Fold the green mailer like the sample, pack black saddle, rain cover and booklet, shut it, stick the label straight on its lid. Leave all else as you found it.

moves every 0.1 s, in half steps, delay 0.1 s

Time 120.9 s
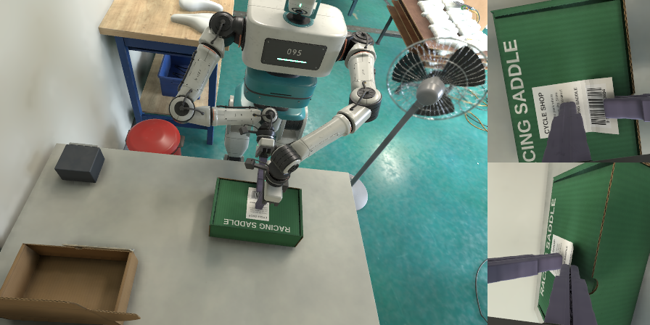C554 R540718374493545411504589545000e469683430 L539720362489599497508504600000e605639408

hold
R501504506506500499500
R502498513513500498500
R502488521518498500500
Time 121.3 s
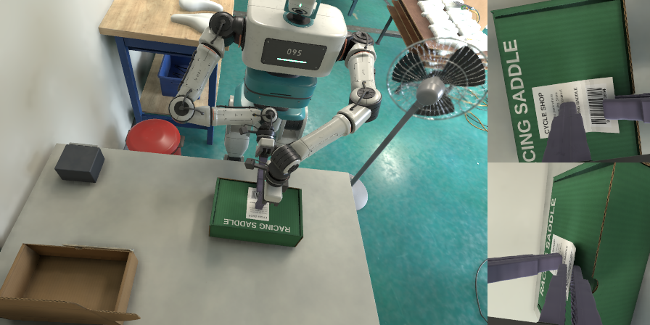C554 R540717375493547412504588547007e469683430 L539720362489599497508504600000e605639408

R502480521518500500500
R501480516516500499500
R500488510511500498500
R500496502504500499500
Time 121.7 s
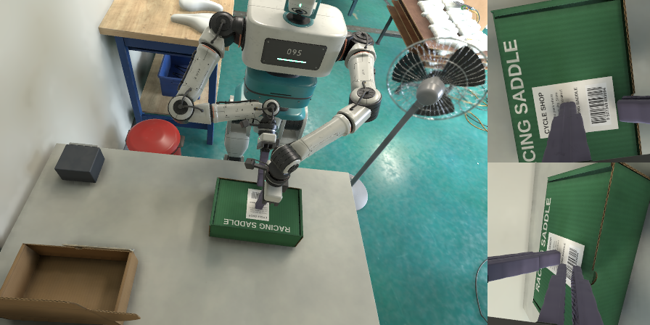C554 R540714379494558419504581558008e469681429 L539720362489599497508504600000e605639408

hold
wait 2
R498502498
R499502496
hold
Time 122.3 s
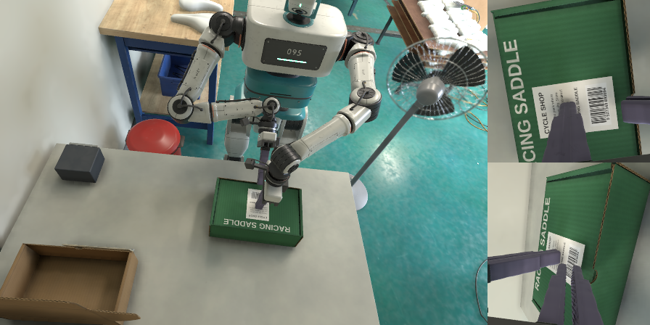C554 R540714379494559419504581559008e469681429 L539720362489599497508504600000e605639408

hold
hold
R469484514517486497512 L501498506500500500520
R436466532532468494538 L502488513500500500540
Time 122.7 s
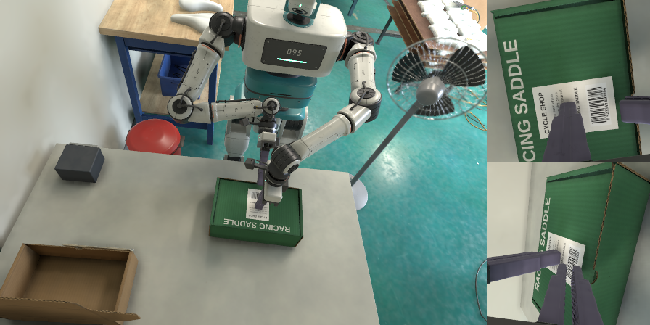C554 R538713380498563422502578563008e464679430 L539720362489599497508504600000e605638408

R424462544537460491500 L500488510
R426466550539458490540
R434468554534456482535e376422628 L500508500
R439470557527456477500 L500518500
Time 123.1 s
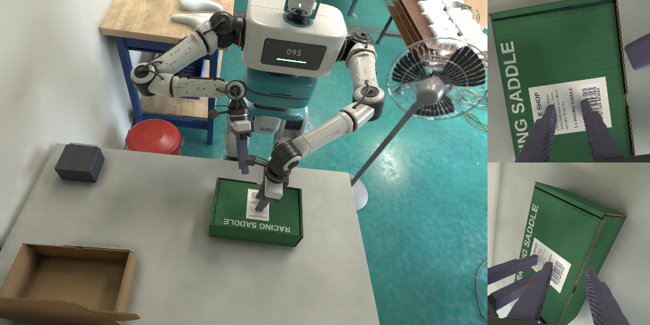C554 R522705391526580446485559580060e433662451 L539719363489599497508504600040e607637407

R457476542516468481500 L500516502
R482486517
hold
R500502498502500500500 L500510500500500500520
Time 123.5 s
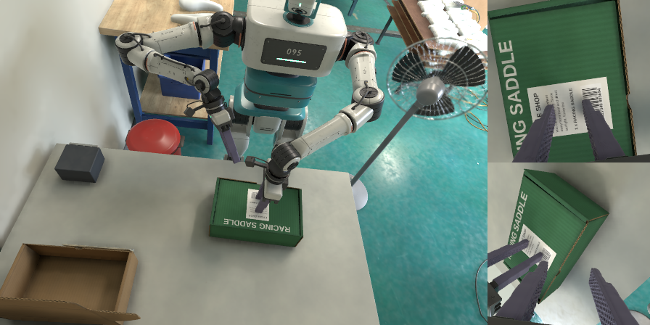C554 R516701397540581456479555581060e426654466 L539720363489599497508504600040e607638407

L500502500
L500492500500500500540
L500486500
hold
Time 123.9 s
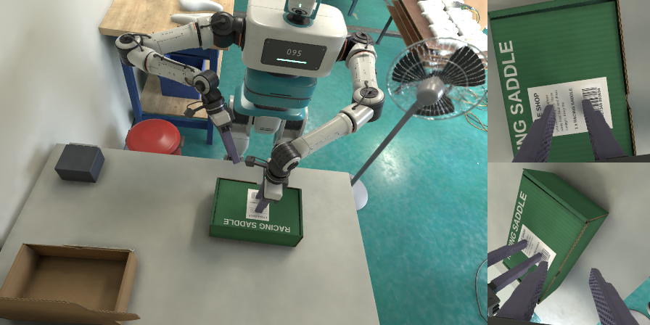C554 R516701396540581457479554581060e426654465 L539719363489599497508504600059e607637407

hold
L500500500
L500508500
L500518500
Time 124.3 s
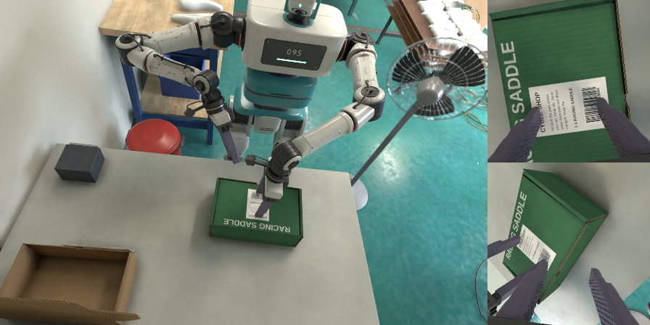C554 R516701396540581457479554581060e426654465 L539719363489599497508504600080e607637407

L500518500
L500510500
hold
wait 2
L500480500
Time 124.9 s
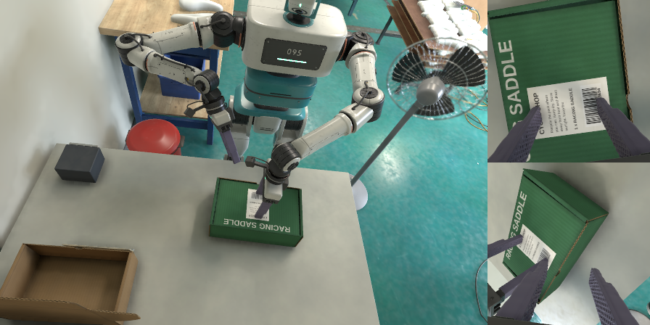C554 R516701397540581457479554581060e426654465 L539720363489599497508504600080e607638407

L504452501
L525442507
L550448514
L570448518
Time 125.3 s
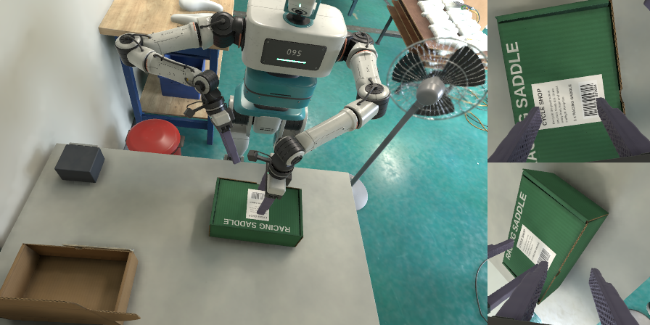C554 R516701397540581457479554581060e426654465 L543711365490599496508504600080e615631407

L581448523e588454510
L587448524
L589448524
L589448522
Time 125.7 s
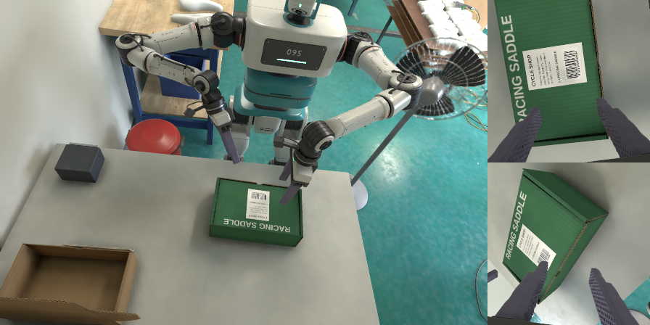C554 R516702397540581457479554581060e426654465 L561699369489599496508505600080e635622411

L583452521
L550472514
L517492506
hold
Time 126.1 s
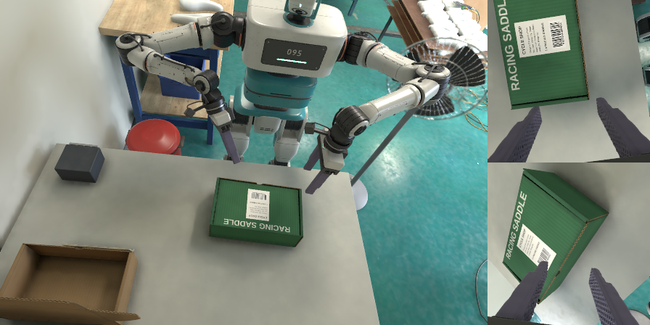C554 R516701397540581457479554581060e426654465 L575691373489599496508505600080e646619415

hold
hold
hold
hold
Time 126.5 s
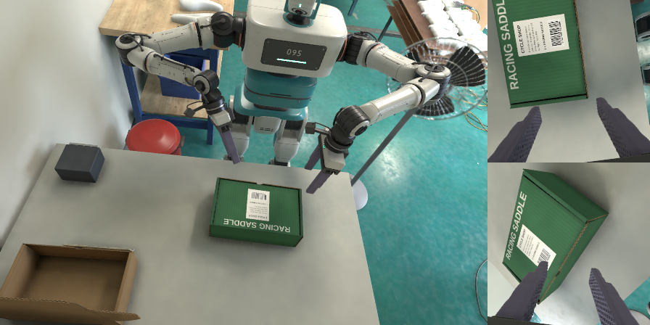C554 R516701397540581457479554581060e426654465 L575691373489599497508504600080e646619415

hold
hold
hold
hold
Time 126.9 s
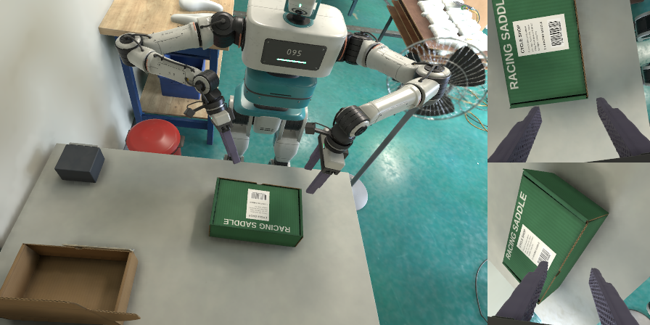C554 R516701397540581457479554581060e426654465 L575691373489599497508504600080e646619415

hold
hold
hold
hold
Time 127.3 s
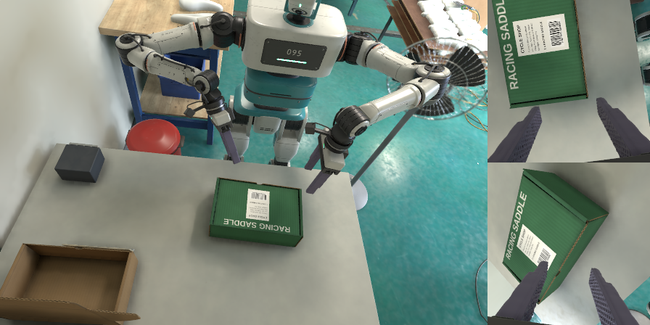C554 R516701397540581457479554581060e426654465 L575691373489599497508504600080e646619415

done
